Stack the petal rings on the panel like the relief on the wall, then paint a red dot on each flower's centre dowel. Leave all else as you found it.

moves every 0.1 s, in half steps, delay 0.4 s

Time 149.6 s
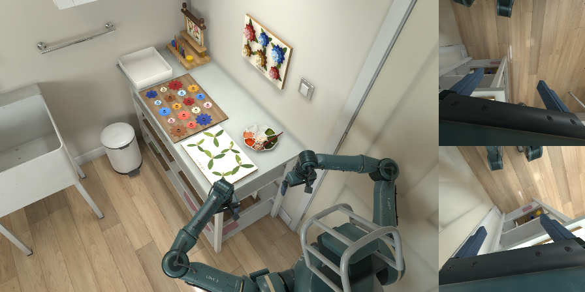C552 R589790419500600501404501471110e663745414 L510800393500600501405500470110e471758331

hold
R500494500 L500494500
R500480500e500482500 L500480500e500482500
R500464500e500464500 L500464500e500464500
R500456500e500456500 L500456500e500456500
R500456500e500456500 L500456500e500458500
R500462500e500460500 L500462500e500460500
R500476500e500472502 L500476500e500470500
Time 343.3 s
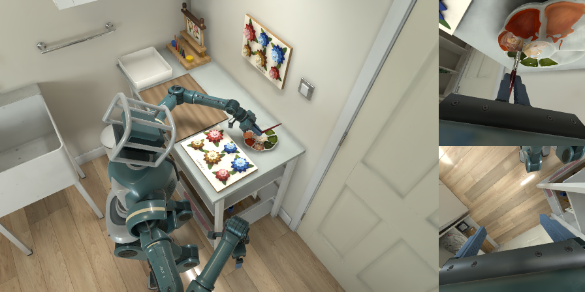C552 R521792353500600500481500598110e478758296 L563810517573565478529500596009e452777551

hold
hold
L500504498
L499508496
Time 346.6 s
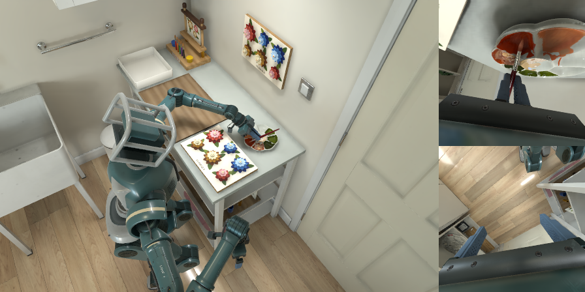C552 R521792353500600500481500598110e478758296 L563819518573564477530500595009e451780551

L496502487
hold
hold
hold
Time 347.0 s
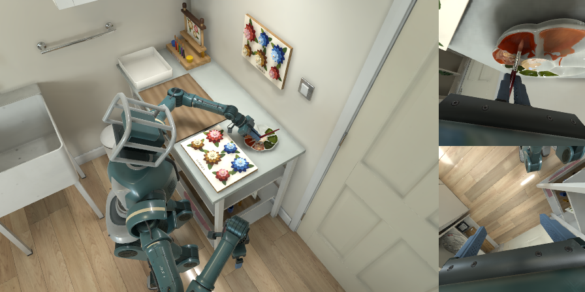C552 R521792353500600500481500598110e478758296 L563819516573564477530500595009e451780551

L500502498
L500504498
L502504502
L503504509
L504504513
L504502515
L502502510
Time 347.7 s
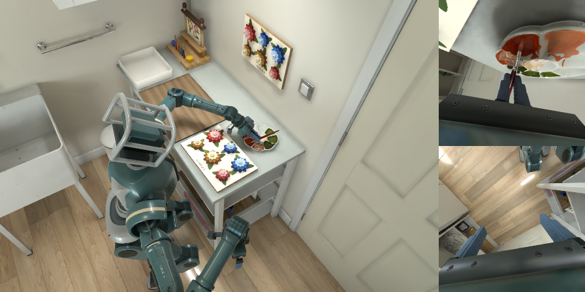C552 R521792353500600500481500598110e478758296 L562820515573564477530499595009e451781551

L501500506
L498500498
L497500491
L496500487
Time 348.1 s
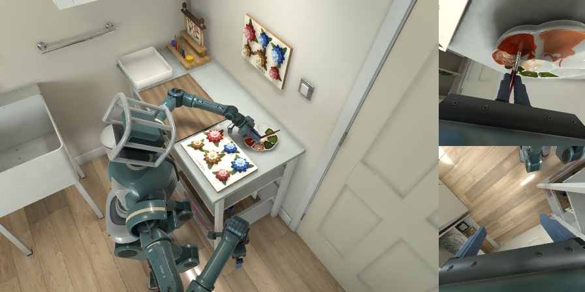C552 R521792353500600500481500598110e478758296 L563820517573564477530500595009e451781551

L496500487
L497500491
hold
hold
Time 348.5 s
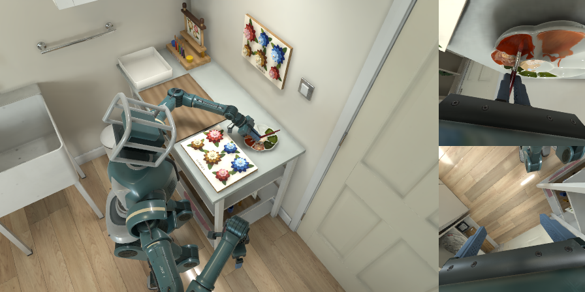C552 R521792353500600500481500598110e478758296 L563820517573564477530500595009e451781551

hold
L500488500
L500470500
L500444500500502500500
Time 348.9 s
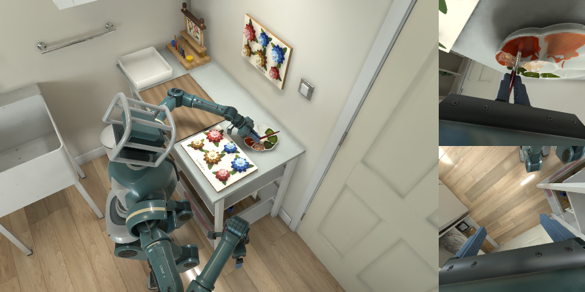C552 R521792353500600500481500598110e478758296 L562820515573564477530500595009e451781551

L496428497500504500500
L489430494500510500500
L477448490500516500500
L468470487500524500500
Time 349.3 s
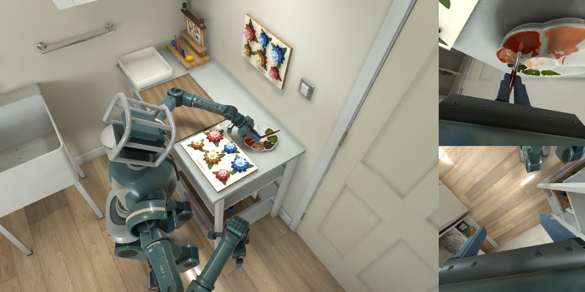C552 R521792353500600500481500598110e478758296 L562816515573564477530500595009e451779551

L460488484498532500500
L454496481498536500500
L452498481500536500500
L452498481500536500500
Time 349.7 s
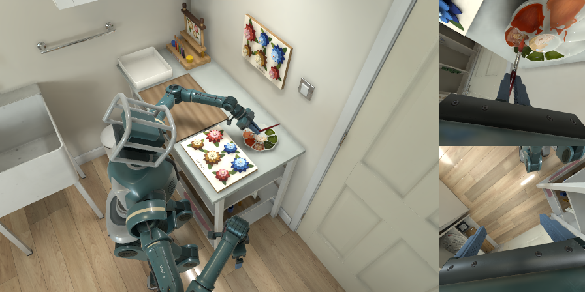C552 R521792353500600500481500598110e478758296 L558802513571564470539500592009e448775553

L452500483498536500500e481496505
L452498483498536500500e481494505
L452496483500536500500
L452498483500536500500
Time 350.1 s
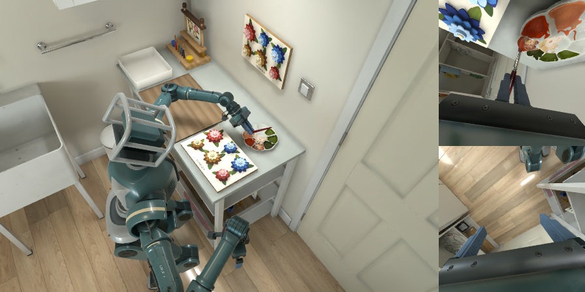C552 R521792353500600500481500598110e478758296 L548801509560564453562500579009e443775554

L452500483498536500500
L458504485498532500500
L465508489500524500500
L479518493500516500500
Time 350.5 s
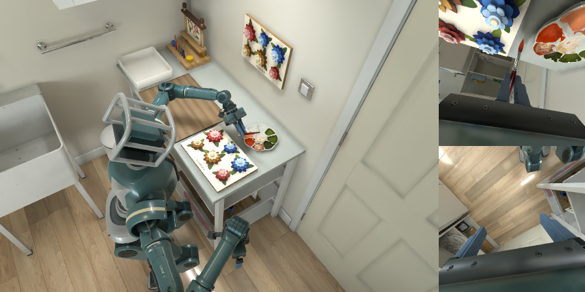C552 R521792353500600500481500598110e478758296 L538800505545564438581500559009e440774555

L488522496500508500500
L496514499
L500506500
L500502500
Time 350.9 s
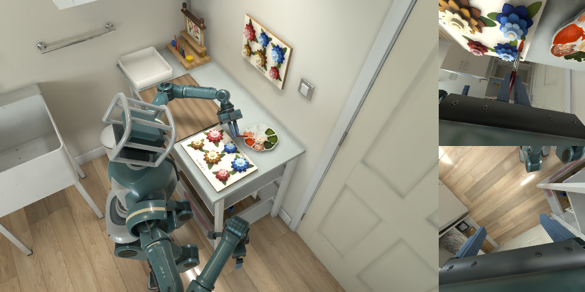C552 R521792353500600500481500598110e478758296 L529802502531563429592500540009e439775555

hold
L500500498
L500500490
L497502479
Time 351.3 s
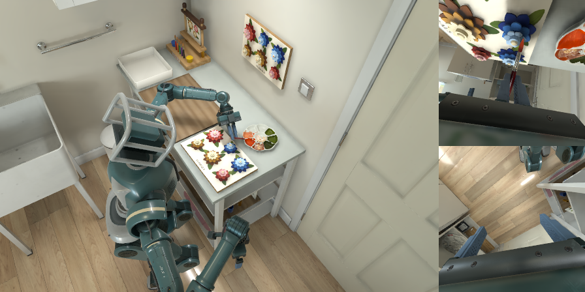C552 R521792353500600500481500598110e478758296 L528804502529563428592500538009e439776555

L498504471
L499506467
L500506474
L504506484
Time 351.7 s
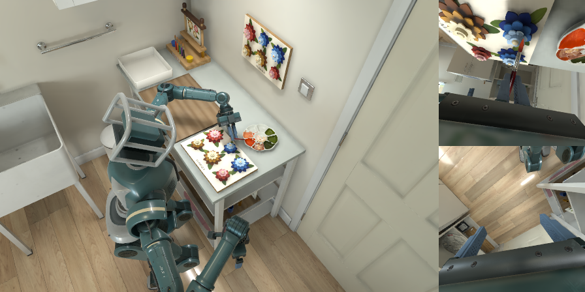C552 R521792353500600500481500598110e478758296 L528805500529563428592500538009e439776555

L505508491
L505508491
hold
hold
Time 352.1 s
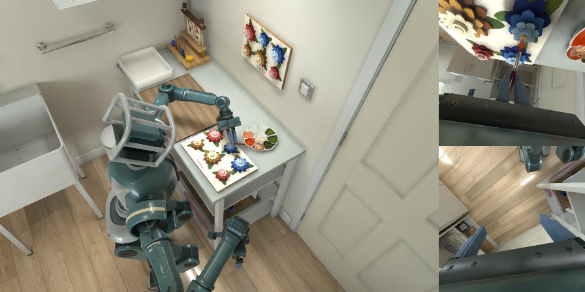C552 R521792353500600500481500598110e478758296 L528806494529563428592500538009e440777554

hold
L500488502
L497476504
L487470516
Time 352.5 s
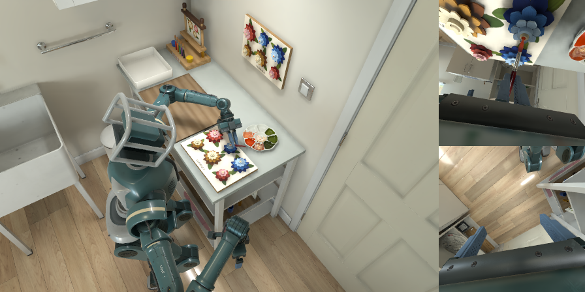C552 R521792353500600500481500598110e478758296 L529807493529563428592500538009e442778554

L477474533
L463484555498500500500
L449494571496500499500
L443498580496500497500
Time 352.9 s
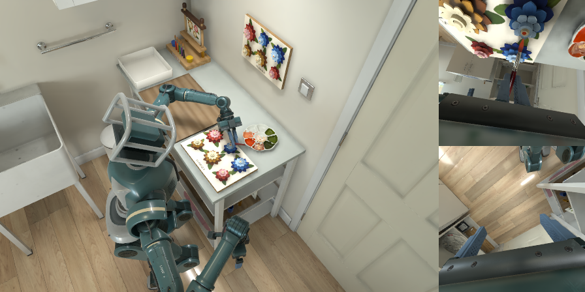C552 R521792353500600500481500598110e478758296 L528803494529563429592500538009e440776555

L443498580496500497500
L448502573
L456508560498502500500
L474516538
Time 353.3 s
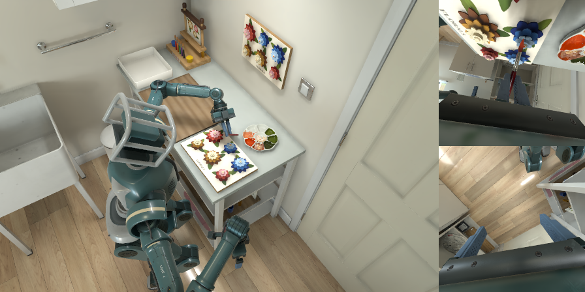C552 R521792353500600500481500598110e478758296 L518801509530562427592500539009e427771557

L487522518
L495516505
hold
hold
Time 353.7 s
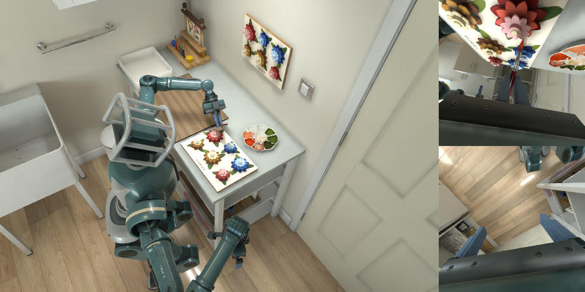C552 R521792353500600500481500598110e478758296 L508801521531560426592500538009e418766557

hold
L500500488
L497502477
L496504471
L499504469
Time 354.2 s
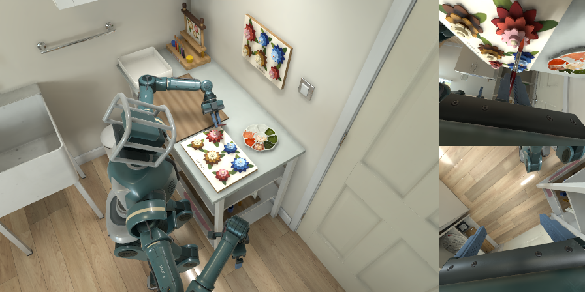C552 R521792353500600500481500598110e478758296 L507804523530560426593500538009e417765557

L501506478
L504508484
L504508488
L505506491
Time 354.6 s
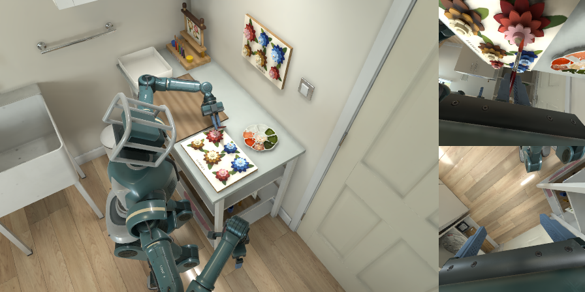C552 R521792353500600500481500598110e478758296 L507805519530560426593500538009e416765556

hold
hold
L500500500
hold
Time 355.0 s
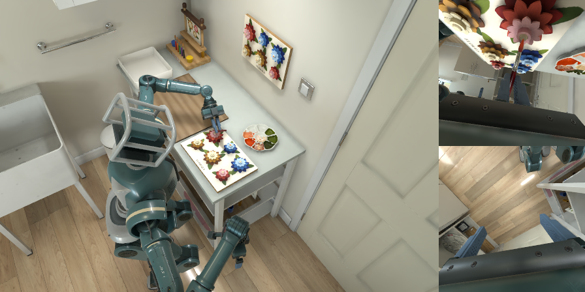C552 R521792353500600500481500598110e478758296 L508806514530560426593500538009e417766557

L500498500
L500488500
L496476499
L481472495
L461476490
L438484482500498500500e439460489
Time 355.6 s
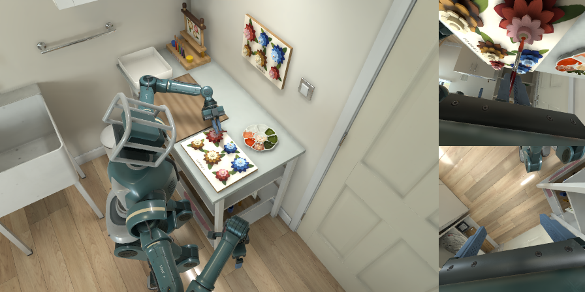C552 R521792353500600500481500598110e478758296 L508807514530560426593500538009e417766557

L420494478
L418500477
L428510481
L453516489
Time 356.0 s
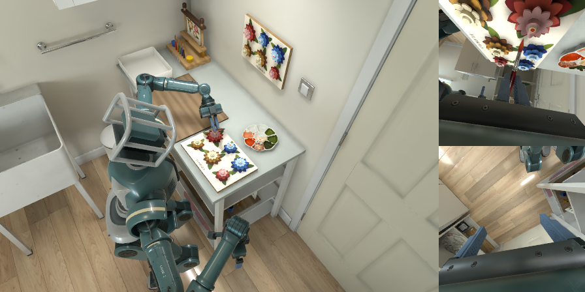C552 R521792353500600500481500598110e478758296 L504801513531560426592500538009e413762556

L481520495
L494514499500500502500
hold
hold
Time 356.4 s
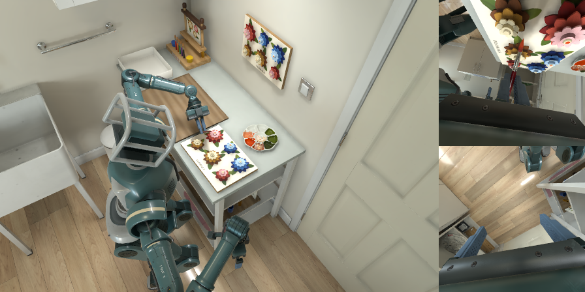C552 R521792353500600500481500598110e478758296 L486802508532560427592499539009e396751550

L499502492
L497504481
L498504473
L498504473
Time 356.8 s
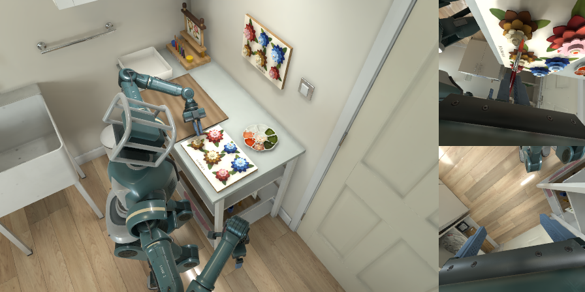C552 R521792353500600500481500598110e478758296 L484804507531560427592500539009e396750550

L501506480
L504508486
L506508489
L505506491
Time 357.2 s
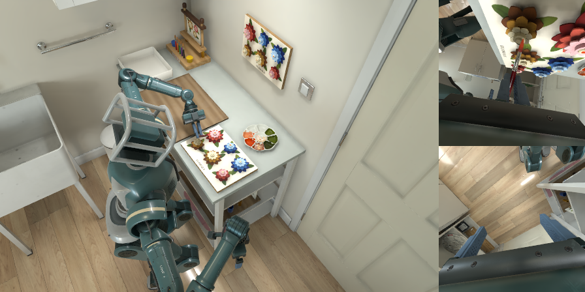C552 R521792353500600500481500598110e478758296 L484805503531561427592500539009e396750550

hold
hold
hold
L500502500
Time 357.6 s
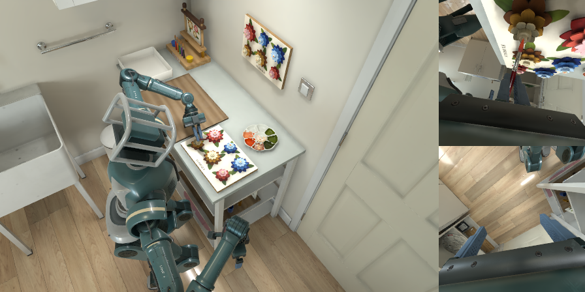C552 R521792353500600500481500598110e478758296 L485806500531561427592500539009e397751551

L502502498
hold
L500502498
hold
hold
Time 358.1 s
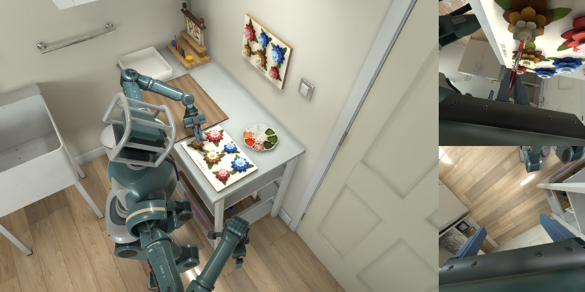C552 R521792353500600500481500598110e478758296 L485807499531561427592500539009e398751551

L500488500
L502478498
L516472488
L532474479
L552484465
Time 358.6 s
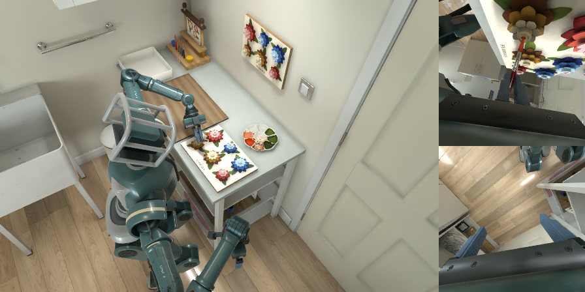C552 R521792353500600500481500598110e478758296 L485807499531561427592500539009e398751551

L568494456498500500500
L568500454
L557506460
L536514473500500498500
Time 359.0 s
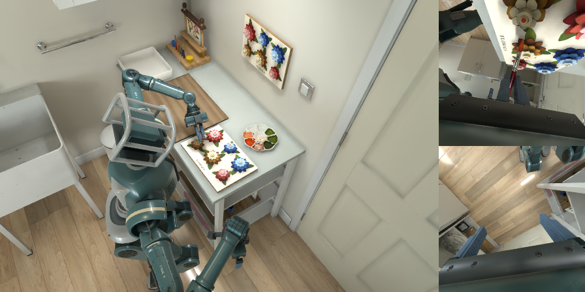C552 R521792353500600500481500598110e478758296 L490801496531561427592500539009e404756553

L518520489
L505514497
hold
hold
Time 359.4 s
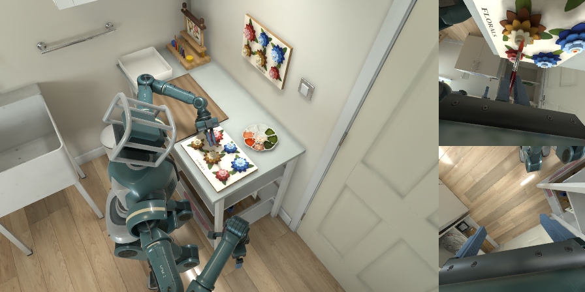C552 R521792353500600500481500598110e478758296 L503802487530560426592501539009e417765557

hold
L497502491
L497502481
L496504473
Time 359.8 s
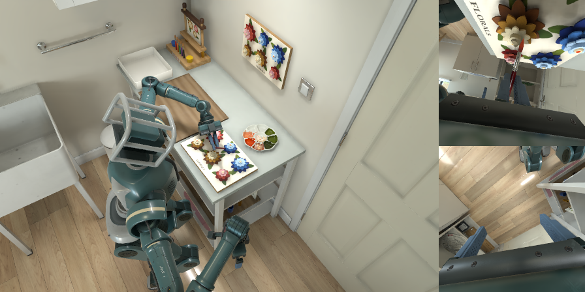C552 R521792353500600500481500598110e478758296 L505804486531560426592500539009e420767557

L496506473
L499508478
L504506484
L505506491
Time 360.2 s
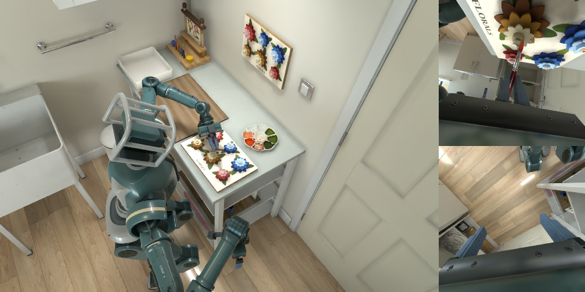C552 R521792353500600500481500598110e478758296 L504805482531560426592500539009e421768557

L505506493
hold
L502502498
hold
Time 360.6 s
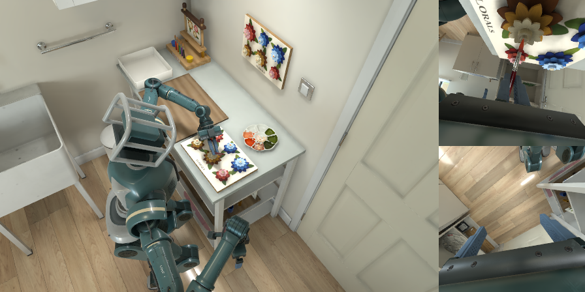C552 R521792353500600500481500598110e478758296 L505806478531560426592500539009e423770557

hold
L500488500
L502478498
L508472487
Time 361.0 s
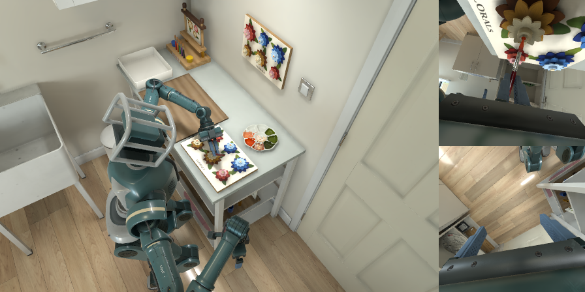C552 R521792353500600500481500598110e478758296 L505807478531560426592500539009e424771557

L519474470
L532482450
L542492436
L543502434
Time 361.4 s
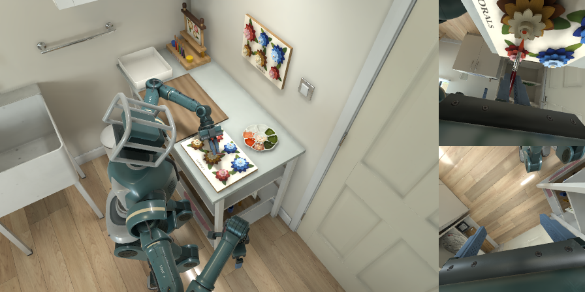C552 R521792353500600500481500598110e478758296 L506803477531560426592500539009e426771557

L537510443500500500500
L524516465e543514484
L508520485
L501512496500500500500
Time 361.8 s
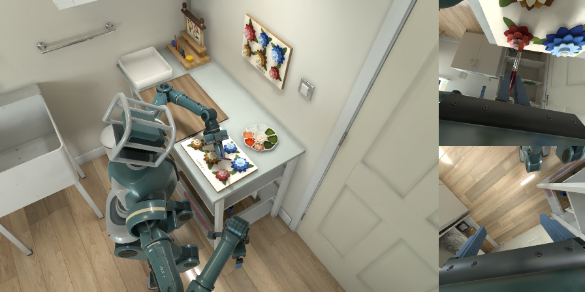C552 R521792353500600500481500598110e478758296 L513801466531560426592500538009e438777555

L500504500
hold
hold
L500500490
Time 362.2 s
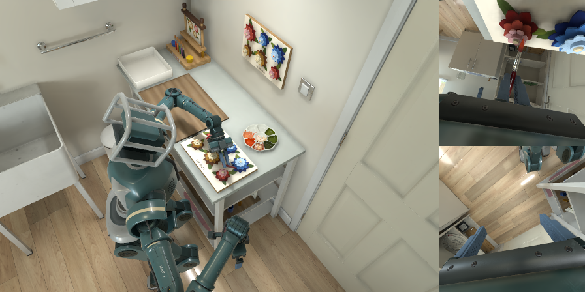C552 R521792353500600500481500598110e478758296 L518804459530560426592500538009e448782551

L499502480
L500504472
L500506472
L501506478
L504506484
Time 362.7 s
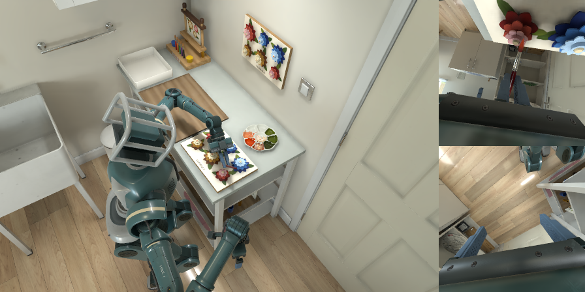C552 R521792353500600500481500598110e478758296 L518805458530560426592500538009e450782551

L506508489
L505508491
hold
hold
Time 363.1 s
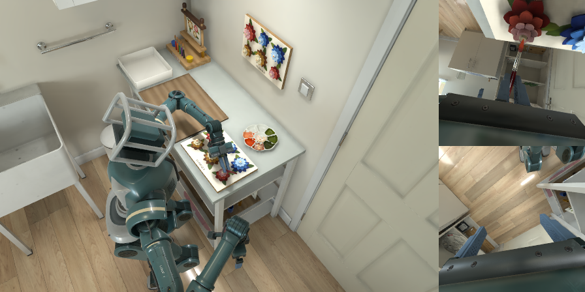C552 R521792353500600500481500598110e478758296 L518806452530560426592500538009e454784549

hold
L500502500
L502502498
hold
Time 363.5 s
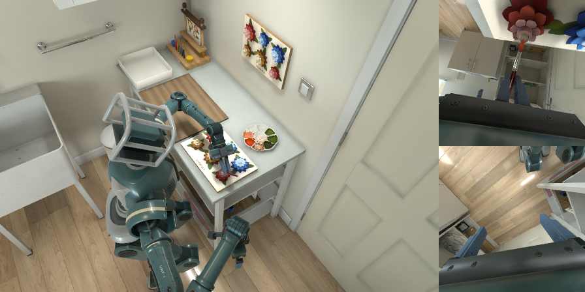C552 R521792353500600500481500598110e478758296 L519807451530560426592500538009e455785548

L500502498
hold
hold
L500490500
L502478502
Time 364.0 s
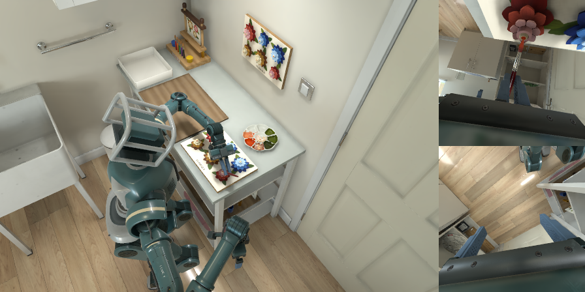C552 R521792353500600500481500598110e478758296 L519807450530560426592500538009e455785548

L512472512
L524472526
L540482545
L554494557
L561498566498500500500
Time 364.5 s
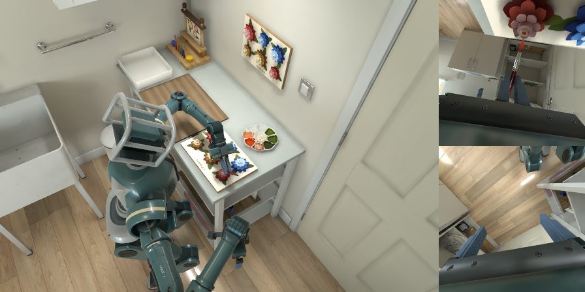C552 R521792353500600500481500598110e478758296 L520804451530560426592501538009e456784548

L560500568498500498500
L554504559e509498497
L545510547
L528516531
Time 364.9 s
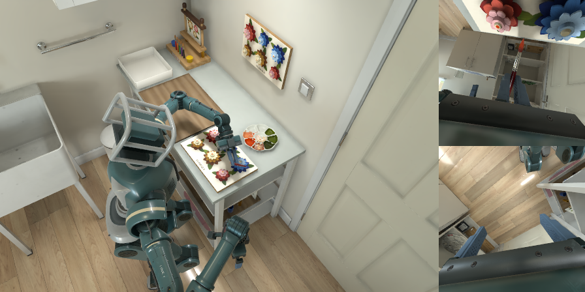C552 R521792353500600500481500598110e478758296 L531801464530560426592501538009e456783548

L512520516
L503514505
hold
hold
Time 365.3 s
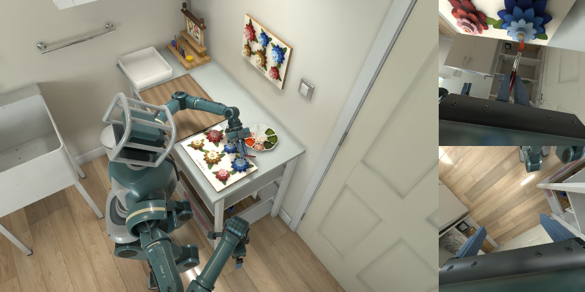C552 R521792353500600500481500598110e478758296 L540803474530559425593500538009e457784547

hold
L498500490
L495502479
L496504473
L496504473
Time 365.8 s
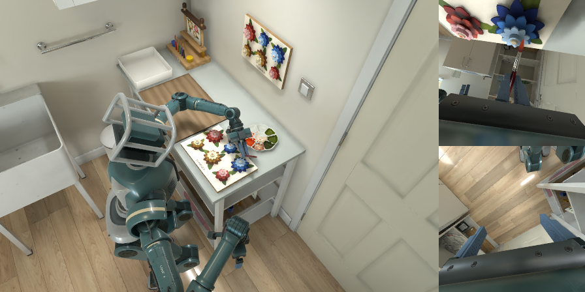C552 R521792353500600500481500598110e478758296 L541805475531559426592500538009e457784547

L499506478
L504506484
L505506491
L505506493
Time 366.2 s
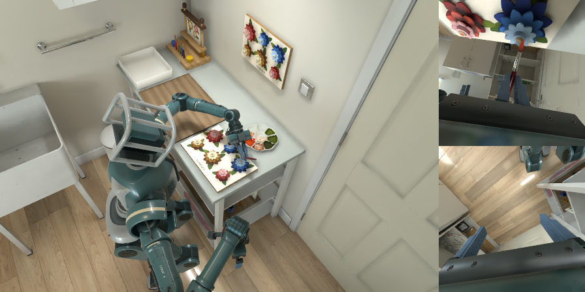C552 R521792353500600500481500598110e478758296 L540805470531559426592500538009e459785546

L503504494
hold
L500502500
L500502500498500500500
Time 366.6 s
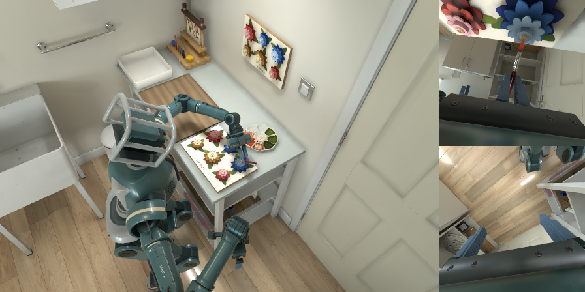C552 R521792353500600500481500598110e478758296 L541806467531559426592500538009e460786545

hold
hold
L500486500
L502472502500498502500
